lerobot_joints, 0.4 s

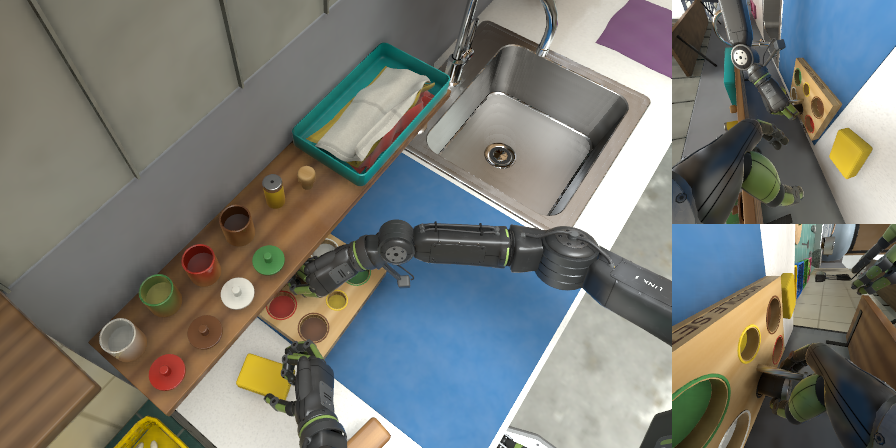R joints 71 11 -72 46 91 -29 -93, 737 -7 64, 78 3 -62, -4 100 0, 30, tips 14 24 125, 24 70 125, 6 68 125, -10 43 56, -22 42 51. L joints 104 53 -113 105 51 -24 -14, 610 188 166, 77 18 -61, -22 97 0, 65, tips 15 -7 125, 24 -86 126, 7 -86 125, -10 -40 66, -21 -39 59. Torso joints 476. Base. Camera 427 283 1038, 29 -38 -88, -79 -61 0
{"right_j1.pos": 70.8, "right_j2.pos": 11.2, "right_j3.pos": -72.4, "right_j4.pos": 46.5, "right_j5.pos": 91.0, "right_j6.pos": -29.0, "right_j7.pos": -92.6, "right_grip.pos": 31, "right_thumb_x.pos": 14.2, "right_thumb_y.pos": 23.9, "right_thumb_z.pos": 124.8, "right_index_x.pos": 24.0, "right_index_y.pos": 69.6, "right_index_z.pos": 125.4, "right_middle_x.pos": 6.4, "right_middle_y.pos": 68.1, "right_middle_z.pos": 125.3, "right_ring_x.pos": -10.0, "right_ring_y.pos": 43.1, "right_ring_z.pos": 55.8, "right_little_x.pos": -21.9, "right_little_y.pos": 41.9, "right_little_z.pos": 50.5, "left_j1.pos": 104.1, "left_j2.pos": 52.8, "left_j3.pos": -112.6, "left_j4.pos": 104.9, "left_j5.pos": 50.7, "left_j6.pos": -24.1, "left_j7.pos": -13.5, "left_grip.pos": 67, "left_thumb_x.pos": 15.0, "left_thumb_y.pos": -6.9, "left_thumb_z.pos": 124.8, "left_index_x.pos": 23.6, "left_index_y.pos": -86.5, "left_index_z.pos": 125.9, "left_middle_x.pos": 6.6, "left_middle_y.pos": -86.4, "left_middle_z.pos": 125.5, "left_ring_x.pos": -9.8, "left_ring_y.pos": -40.2, "left_ring_z.pos": 65.9, "left_little_x.pos": -21.4, "left_little_y.pos": -39.1, "left_little_z.pos": 59.5, "t1.pos": 476.3, "forward.pos": 0.0, "left.pos": 0.0, "turn_left.pos": 0.0}

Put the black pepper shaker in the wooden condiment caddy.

{"right_j1.pos": 70.8, "right_j2.pos": 11.1, "right_j3.pos": -72.3, "right_j4.pos": 46.2, "right_j5.pos": 91.1, "right_j6.pos": -29.1, "right_j7.pos": -92.8, "right_grip.pos": 50, "right_thumb_x.pos": 15.1, "right_thumb_y.pos": 15.0, "right_thumb_z.pos": 124.7, "right_index_x.pos": 23.9, "right_index_y.pos": 77.3, "right_index_z.pos": 125.3, "right_middle_x.pos": 6.5, "right_middle_y.pos": 77.7, "right_middle_z.pos": 125.2, "right_ring_x.pos": -10.0, "right_ring_y.pos": 42.1, "right_ring_z.pos": 59.8, "right_little_x.pos": -21.9, "right_little_y.pos": 41.0, "right_little_z.pos": 53.5, "left_j1.pos": 104.1, "left_j2.pos": 52.9, "left_j3.pos": -112.6, "left_j4.pos": 105.0, "left_j5.pos": 50.7, "left_j6.pos": -24.2, "left_j7.pos": -13.5, "left_grip.pos": 67, "left_thumb_x.pos": 15.2, "left_thumb_y.pos": -6.9, "left_thumb_z.pos": 124.9, "left_index_x.pos": 23.7, "left_index_y.pos": -86.4, "left_index_z.pos": 125.9, "left_middle_x.pos": 6.6, "left_middle_y.pos": -86.9, "left_middle_z.pos": 125.5, "left_ring_x.pos": -9.8, "left_ring_y.pos": -40.0, "left_ring_z.pos": 65.8, "left_little_x.pos": -21.2, "left_little_y.pos": -39.1, "left_little_z.pos": 59.5, "t1.pos": 476.3, "forward.pos": 0.0, "left.pos": -0.2, "turn_left.pos": 0.0}
